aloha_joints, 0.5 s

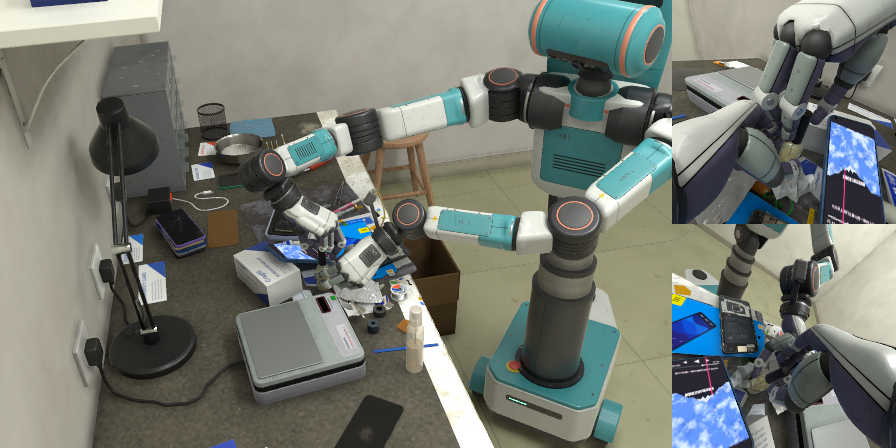R joints 82 53 -57 55 107 -111 -103, 554 -403 104, 0 0 -100, -34 94 0, 34, tips 15 23 122, 24 72 123, 6 72 123, -9 31 78, -19 32 71. L joints 76 -19 -88 62 16 -49 126, 557 -397 44, 9 -76 -64, -99 -12 0, 23, tips 16 -24 122, 24 -63 123, 7 -63 123, -8 -29 67, -16 -31 59. Torso joints 260. Camera 1482 230 909, -70 -45 -55, -51 86 -5
[1.320, -0.336, -1.538, 1.076, 0.280, -0.860, 2.200, 0.25, 0.016, -0.024, 0.122, 0.024, -0.063, 0.123, 0.007, -0.063, 0.123, -0.008, -0.029, 0.067, -0.016, -0.031, 0.059, 1.438, 0.921, -0.999, 0.957, 1.868, -1.937, -1.791, 0.37, 0.015, 0.023, 0.122, 0.024, 0.072, 0.123, 0.006, 0.072, 0.123, -0.009, 0.031, 0.078, -0.019, 0.032, 0.071, 0.260]

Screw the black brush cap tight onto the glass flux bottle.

[1.320, -0.334, -1.538, 1.079, 0.280, -0.861, 2.199, 0.09, 0.017, -0.035, 0.119, 0.024, -0.059, 0.122, 0.007, -0.058, 0.121, -0.008, -0.029, 0.065, -0.016, -0.031, 0.060, 1.437, 0.921, -0.997, 0.958, 1.867, -1.937, -1.788, 0.26, 0.015, 0.028, 0.122, 0.024, 0.067, 0.123, 0.006, 0.066, 0.123, -0.009, 0.031, 0.078, -0.018, 0.032, 0.071, 0.260]
